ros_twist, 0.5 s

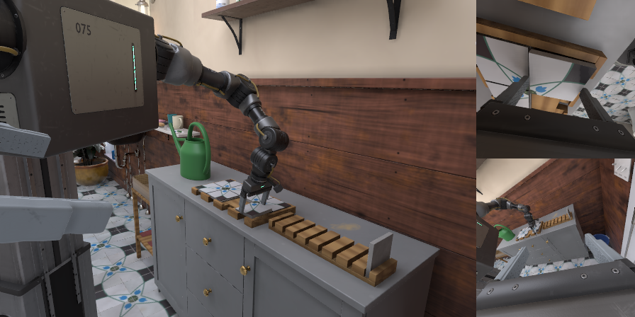R 344 -348 435, 35 87 -34, 86 -44 -26, 110. L 308 536 51, -22 23 -95, -61 -79 -5, 99. Base. Camera 536 -524 505, -26 94 -24, 96 27 2

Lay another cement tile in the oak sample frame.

right_twist: {linear: {x: 0.000, y: 0.000, z: 0.000}, angular: {x: 0.00, y: 0.00, z: 0.00}}
right_gripper: {position: 0.110}
left_twist: {linear: {x: 0.005, y: 0.000, z: -0.014}, angular: {x: 0.04, y: 0.09, z: 0.00}}
left_gripper: {position: 0.090}
cmd_vel: {linear: {x: 0.000, y: 0.000}, angular: {z: 0.000}}
